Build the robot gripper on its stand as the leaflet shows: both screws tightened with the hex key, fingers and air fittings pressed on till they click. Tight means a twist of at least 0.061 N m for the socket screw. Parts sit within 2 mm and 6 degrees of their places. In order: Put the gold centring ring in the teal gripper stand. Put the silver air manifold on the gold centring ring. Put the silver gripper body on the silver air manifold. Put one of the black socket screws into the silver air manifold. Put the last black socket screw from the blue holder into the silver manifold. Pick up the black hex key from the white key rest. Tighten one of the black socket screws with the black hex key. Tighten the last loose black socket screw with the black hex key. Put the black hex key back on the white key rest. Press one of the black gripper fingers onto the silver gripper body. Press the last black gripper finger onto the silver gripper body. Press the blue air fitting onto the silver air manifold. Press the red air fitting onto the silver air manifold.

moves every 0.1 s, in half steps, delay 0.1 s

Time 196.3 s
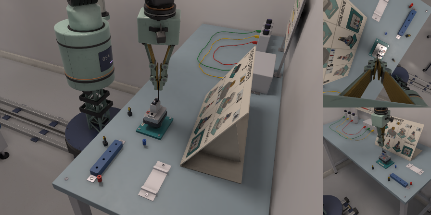C538 R500610434500600506400500506003e456442499

R500500500
hold
hold
R500506500500498500500
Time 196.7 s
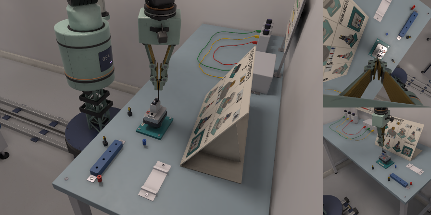C538 R500610434500600506400500505003e456442499

R500510500
hold
R500502500
hold
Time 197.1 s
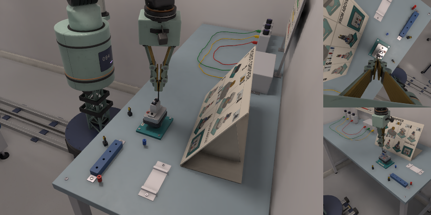C538 R500611434500600506400500504003e456442498

hold
R500502500500522500500
R500502500500542500500
R500502500500552500500
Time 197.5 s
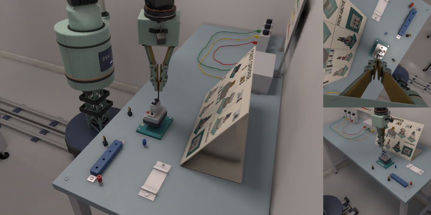C538 R500611434500600506401500514003e456442499

R498502499500550500500
R498502499500532500500
hold
hold
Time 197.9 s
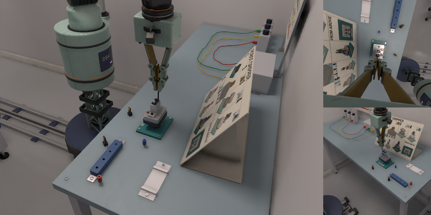C538 R500611434503600506409500541003e455441499

R500502500499516502500
R500502500499532502500
R499502502500538500500
R497502501500534500500
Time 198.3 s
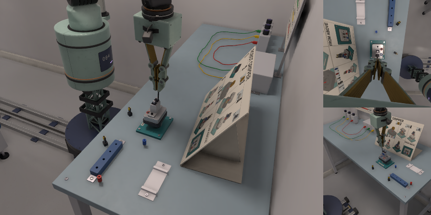C538 R500611434503600505416500554003e455441499

R497502501502522501500
hold
hold
hold
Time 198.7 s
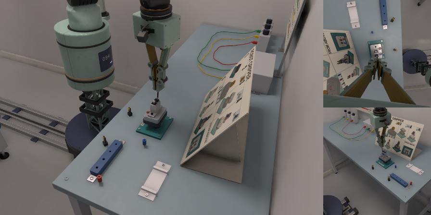C538 R500611434504600505423500564003e454441499

R500502500500516500500
R500502500500532500500
R500502500500538500500
R499502502500534500500
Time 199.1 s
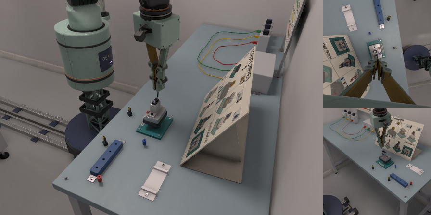C538 R500611434505600504434500575003e454441499

R500502500500522500500
hold
hold
R499502502501514503500
